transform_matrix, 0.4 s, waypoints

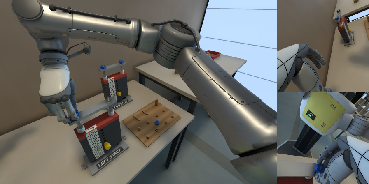R 430 135 304, 0 1 -100, -100 -4 0, 20, tips 15 28 134, 26 65 136, 7 64 135, -11 44 69. L 535 419 372, -1 -1 -100, -91 42 0, 62, tips 12 -12 134, 26 -90 135, 7 -90 135, -11 -43 71. Base. Head -11 36. Camera 141 -12 573, 79 -16 -59, -19 -98 0
right matrix: 0.043 -0.999 0.004 0.430 -0.999 -0.043 0.007 0.135 -0.006 -0.005 -1.000 0.304; gripper: 0.020; thumb: 0.015 0.028 0.134; index: 0.026 0.065 0.136; middle: 0.007 0.064 0.135; ring: -0.011 0.044 0.069
left matrix: -0.423 -0.906 -0.007 0.535 -0.906 0.423 -0.005 0.419 0.008 0.004 -1.000 0.372; gripper: 0.062; thumb: 0.012 -0.012 0.134; index: 0.026 -0.090 0.135; middle: 0.007 -0.090 0.135; ring: -0.011 -0.043 0.071
base: 0.000 0.000 0.000
head: -0.191 0.625

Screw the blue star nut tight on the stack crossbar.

right matrix: -0.694 -0.720 0.006 0.430 -0.720 0.694 0.006 0.135 -0.009 0.000 -1.000 0.304; gripper: 0.005; thumb: 0.016 0.047 0.129; index: 0.024 0.055 0.132; middle: 0.006 0.056 0.131; ring: -0.011 0.044 0.065
left matrix: -0.423 -0.906 -0.008 0.535 -0.906 0.423 -0.003 0.418 0.006 0.006 -1.000 0.372; gripper: 0.061; middle: 0.007 -0.091 0.135
